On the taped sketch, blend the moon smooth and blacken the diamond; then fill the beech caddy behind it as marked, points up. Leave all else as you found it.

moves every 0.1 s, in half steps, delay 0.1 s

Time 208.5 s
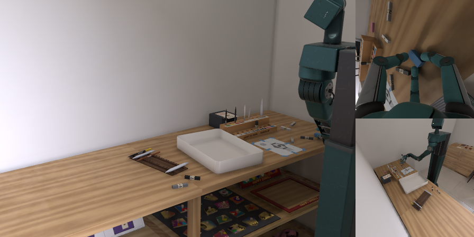C517 R691677762460567563536574444028t500478652i519511653m481511653e673650669

R500502500t500505500i495497500m505497500
Rt500505500i499500499m501500499
R500500500t500502499i494497497m506497497
Rt500506496i488493493m512493493
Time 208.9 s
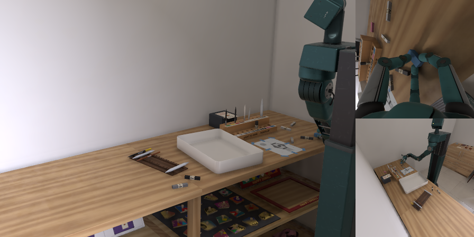C517 R691678762460567563536574444020t500484652i517510653m483510653e673650669

Rt500510493i481489489m519489489
Rt500511494i480488488m520488488
hold
Rt500502499
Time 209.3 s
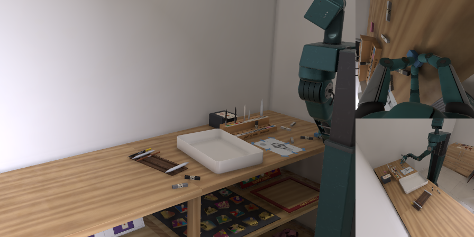C517 R691678762460567563536574444010t500494646i515509652m485509652e673649669

hold
hold
R493476505501494492500
R486454510506486481500
R475460514512474470500
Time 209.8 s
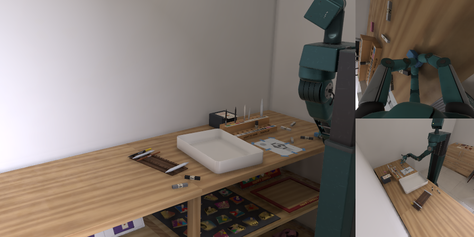C517 R691674762461568562541573446009t500495645i515509652m485508652e673649670

R480482510509478475500
R493494507504490491500
hold
R500500498
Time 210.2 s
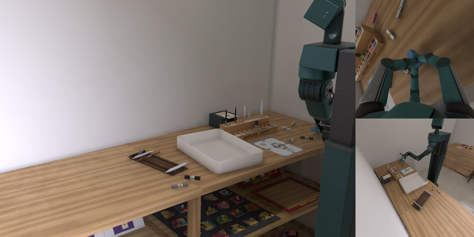C517 R688671764463570561557569455009t500495645i515509652m485508652e673647673

hold
hold
hold
hold
hold
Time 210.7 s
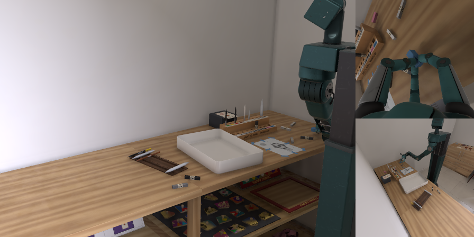C517 R688671764463570561556569455009t500495645i515509652m485508652e673647673

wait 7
R488500510508484481500
R477498522515468462500
R470498529520460451500
R467498532523458445500
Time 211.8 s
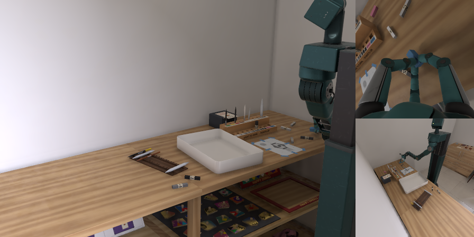C517 R685671767467572561574560470009t500495645i515509652m485508652e673644678

R465496534525454446500
R465494534525454446500
R463496534525452446500
R461496533524452448500
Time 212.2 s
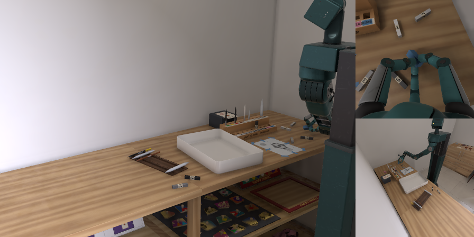C517 R677670775476572565596525508009t500495645i515509652m485508652e670638686

R459492533524452450500
R459492531524450450500
R458490531524448450500
R454490528523448452500
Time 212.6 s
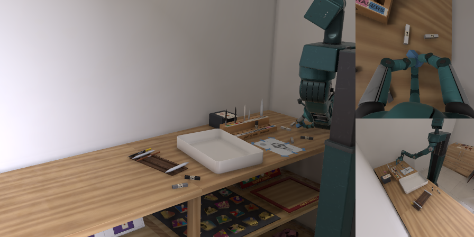C517 R669669782478569569588483545009t500495645i515509652m485508652e665633693

R450488527523446453500
R446486526521444453500
R443482524519444455500
R439480521519442455500
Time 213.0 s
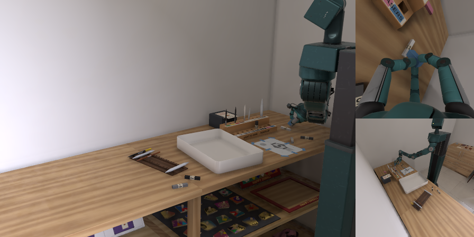C517 R657666788473566570551448568009t500495645i515509652m485508652e658629699

R436478516518442457500
R434476514516440458500
R431476509512440458500
R432480503510442457500
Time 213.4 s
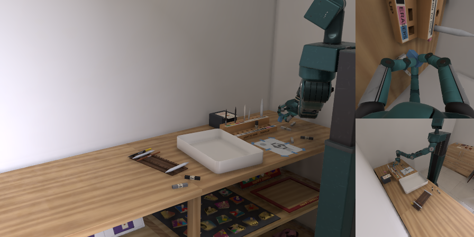C517 R643661791464567565498430572009t500495645i515509652m485508652e648624705

R443494499507448463500
R458510498505460472500
R476524499503478484500
R492530500
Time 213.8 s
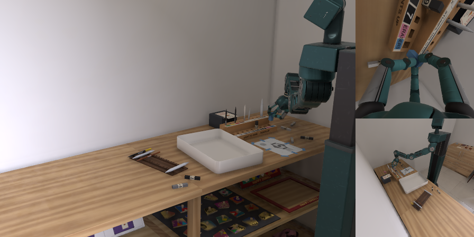C517 R632661791461574555457433560009t500495645i515509652m485508652e640623706

R500520500
hold
hold
hold
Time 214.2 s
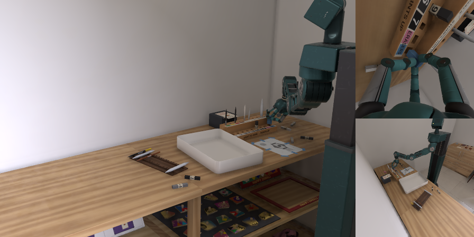C517 R631665791461574555456433560009t500495645i515509652m485508652e640624706

hold
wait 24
R498502500498502500500
R498504500496506499500
R498506500498508500500
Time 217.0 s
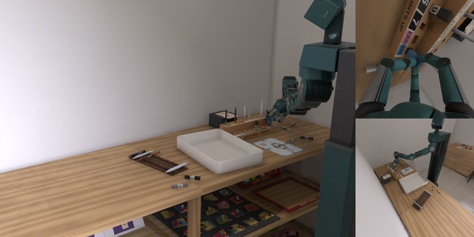C517 R631666791462575554457434562009t500495645i515509652m485508652e639623706

R498508500
R498510500
R500510500
R500510500
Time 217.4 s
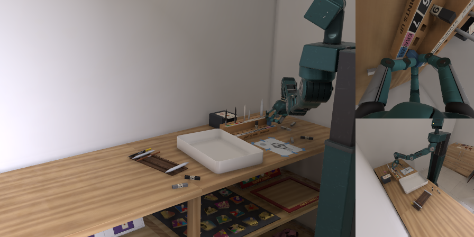C517 R631668791463575555459434563009t500495645i515509652m485508652e639624706

R502510500
R500512498
R500512498
R500510500
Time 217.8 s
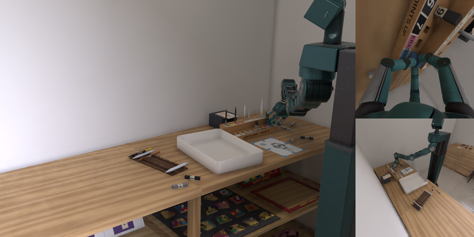C517 R631670791463575555459434563009t500495645i515509652m485509652e639625705

R500510500
R500506500
R500504500
hold
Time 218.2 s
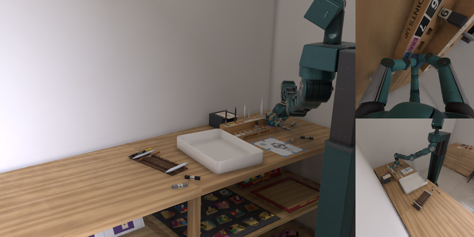C517 R631672791463575555459434563009t500495645i515509652m485508652e639625705

hold
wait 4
Ri505503500m495503500
Ri504502499m496502499
Ri504502499m496502499
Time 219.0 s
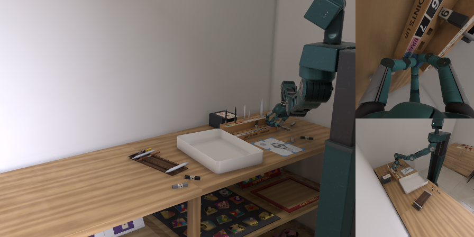C517 R631672791463575555459434563012t500495645i516510652m484509652e639625705

Ri505503499m495503499
Ri503502500m497502500
Ri501501501m499501501
hold
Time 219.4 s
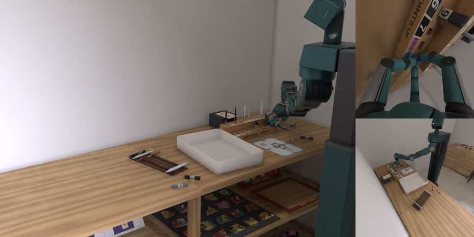C517 R631672791463575555459434563019t500495645i521512651m479512652e639625705

Ri499500501
Rm501500501
Ri500500501
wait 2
R503492494
R506484489
R509480487
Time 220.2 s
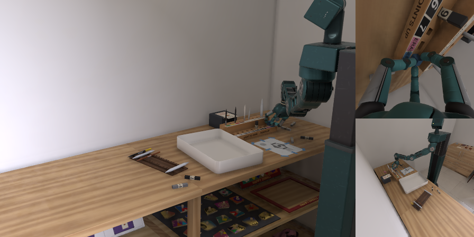C517 R632670791464575555459434563018t500495645i521512653m480512653e639626705

R509482485
R506488491
hold
hold
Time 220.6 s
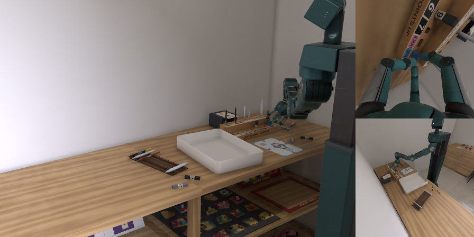C517 R633667788464575555459434563018t500495645i521512653m480512653e640628704

R500500500
R502496500
R513482509505496495500
R525470519510492490500
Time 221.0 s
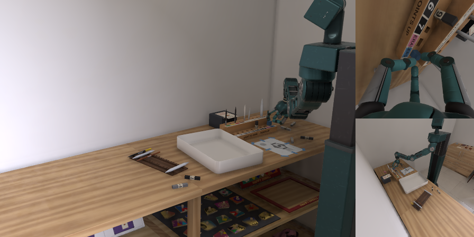C517 R634666789464575556457434561018t500495645i521512653m480512653e640627704

R531478539510482481500
R535496553507472473500
R531502542500462465500
R525500519496458458500
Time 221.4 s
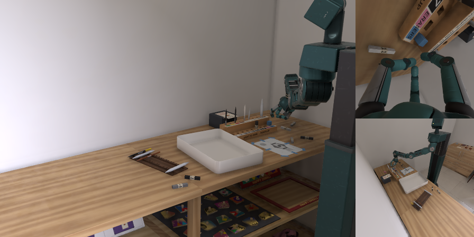C517 R641664798467579552434441547018t500495645i521512653m480512653e641612711

R514484488491466451500
R503466462485480448500
R496458444486486446500
R494456436488488447500
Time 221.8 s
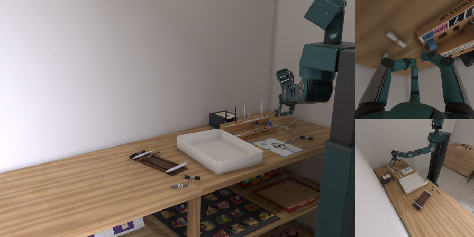C517 R644658791490591539410475536018t500495645i521512653m480512653e633614710

R495462440487488451500
R497468453488488457500
R497482471493492474500
hold
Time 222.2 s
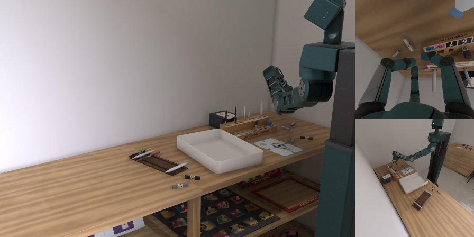C517 R644651781515593532404505529018t500495645i521512653m480512653e625623706

R500500498498500498500
hold
hold
hold
B499500503
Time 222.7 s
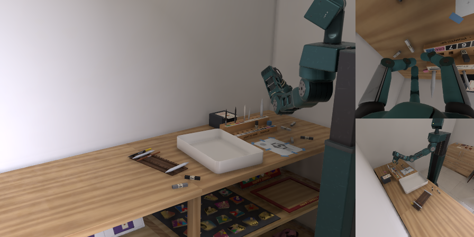C517 R644651781516594532404506529018t500495645i521512653m480512653e624623706

B498500508
B496500514
B494500520
B491500526
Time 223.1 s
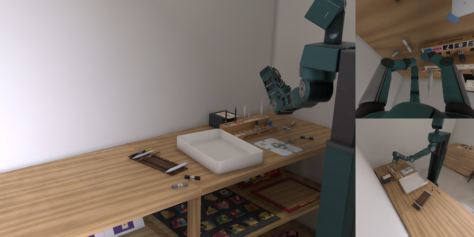C517 R640651780515594532404506526018t500495645i521512653m480512653e622623704

R498498500 B489500531
B488500536
B487499542
B485499548
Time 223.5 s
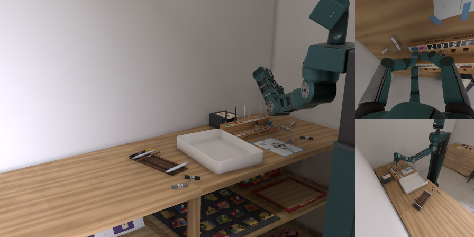C517 R626651775511594534402506516018t500495645i521512653m480512653e615623697

R498500500 B484499551
B482499555
B480499560
R500500498 B479499565
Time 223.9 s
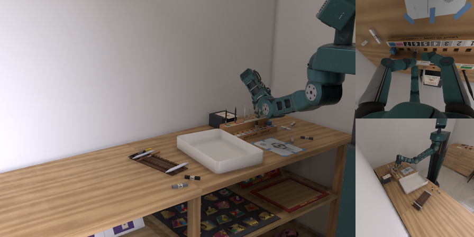C517 R605651764506594535400506500018t500495645i521512653m480512653e606622685

B478499569
B477498572
B476498575
B475498576
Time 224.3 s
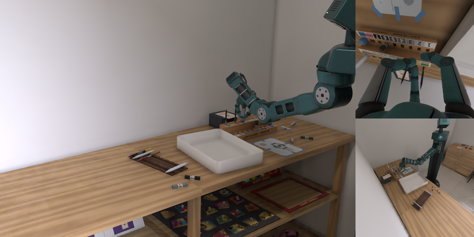C517 R579651744498594535402506479018t500495645i521512653m480512653e598623667

R500498500 B474498577
B474498580
B473498583
B473498584
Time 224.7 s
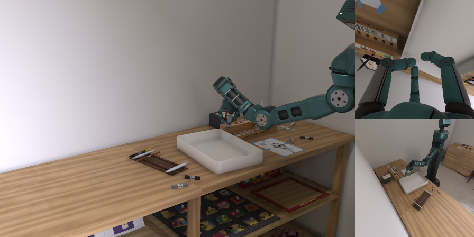C517 R557651716490594534410506456018t500495645i521512653m480512653e593622646

B473497585
B473497585
B473497583
B473497581
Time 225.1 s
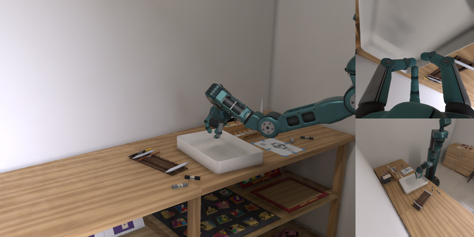C517 R541651681481594530425506434018t500495645i521512653m480512653e594622622

B473497581
B473498580
B474498578
B475498577
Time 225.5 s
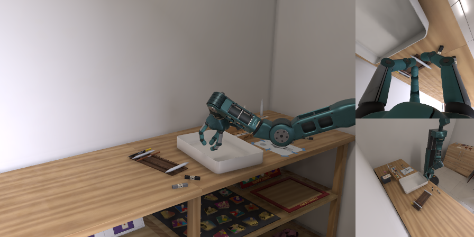C517 R535651645474594525444506418018t500495645i521512653m480512653e601622602

B476498576
B477498572
B478498569
B479498565
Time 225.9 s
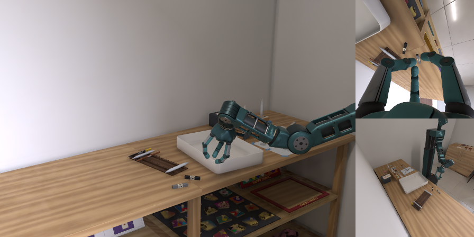C517 R538651611469594518464506407018t500495645i521512653m480512653e612622584

B481498561
R500500502 B482498557
B483498552
B484498547
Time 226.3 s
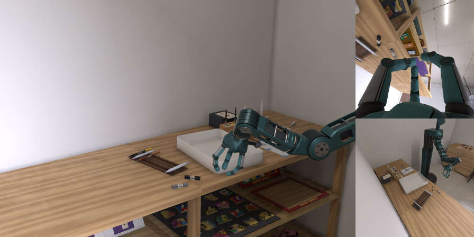C517 R546651585467594512482506402018t500495645i521512653m480512653e623622573

B486498542
R500500502 B488498538
B490498533
B492499527
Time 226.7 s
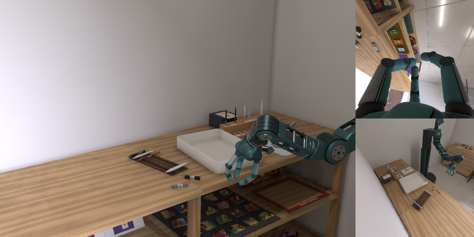C517 R554651569465593508494506400018t500495645i521512653m480512653e631623567

B494499522
B495499517
R500502502 B497499512
R500500502
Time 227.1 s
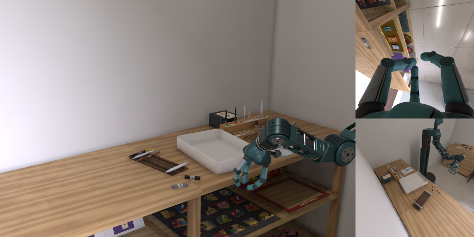C517 R558651561465594506500506400018t500495645i521512653m480512653e635623564

B503499500
B509499493
B517499486
B524498482
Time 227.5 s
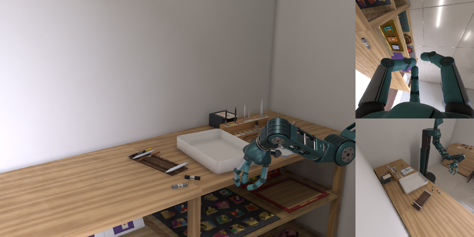C517 R555651564465593506498506400018t500495645i521512653m480512653e631623565

B530498478
R498502500 B536499474
B543499468
R498502500 B548498460
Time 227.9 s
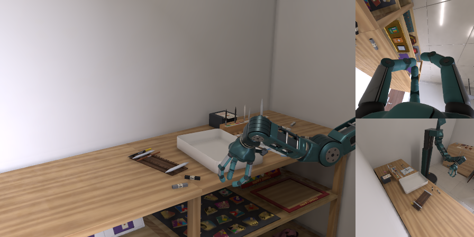C517 R542651571466593510487506401018t500495645i521512653m480512653e616623563

B553498452
R498502502 B557498448
B561498444
B564497438
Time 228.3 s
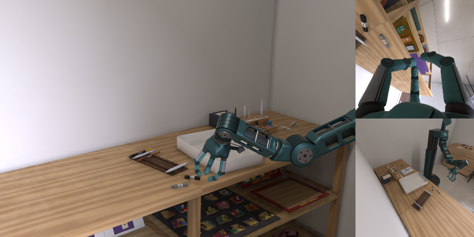C517 R521651584468593516471506404018t500495645i521512653m480512653e592623564

B567497434
R498502502 B569497432
B570496430
R500500502 B571496426
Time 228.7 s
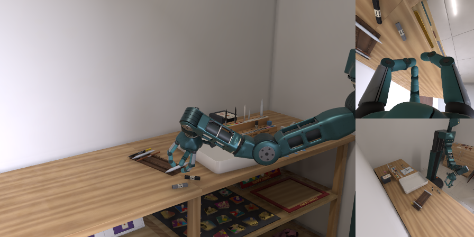C517 R498651604472594522452506413018t500495645i521512653m480512653e563623571

B571496428
B571496428
B569496428
B566496431
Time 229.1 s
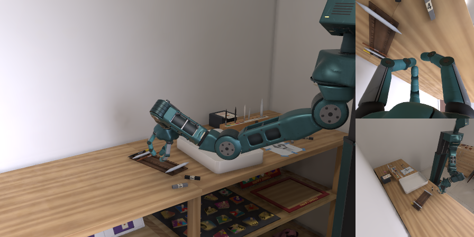C517 R480651631478594528433506426018t500495645i521512653m480512653e536623584

B563496434
B559496438
B555497443
B551497448
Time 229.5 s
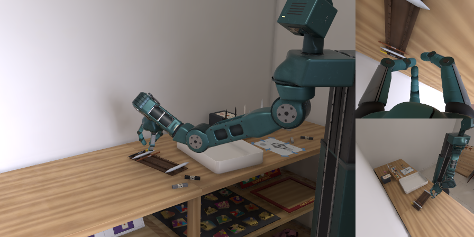C517 R470651659484594531420506441018t500495645i521512653m480512653e516623600

B547497453
R500500500 B541498460
B534498468
B527499473
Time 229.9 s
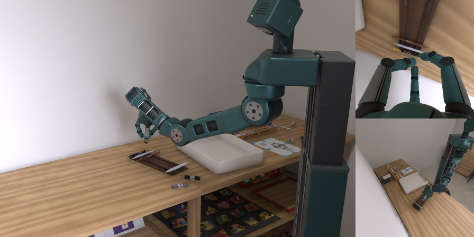C517 R466651679488594533412506452018t500495645i521512653m480512653e504623614

R502496498 B521499481
B514499488
B507499494
hold
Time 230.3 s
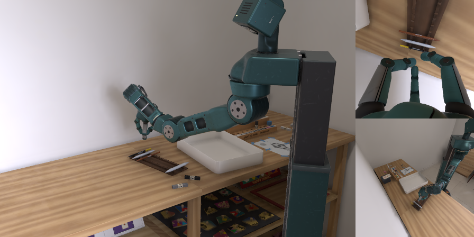C517 R464651687490594534410506457018t500495645i521512653m480512653e500623618

R503498496
hold
R500500500
hold
